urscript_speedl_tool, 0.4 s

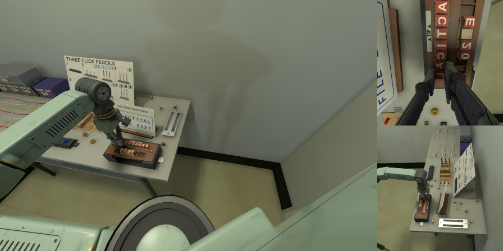R -308 481 346, -8 100 -3, -17 -4 -98, 15. Base. Camera 1346, 0 75 66, 100 0 0

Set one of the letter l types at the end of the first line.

speedl(in_tool([-0.004, 0.005, 0.010, 0.08, 0.10, 0.00]), a=5)
rq_move(255)
set_base([0.000, 0.000, 0.000])
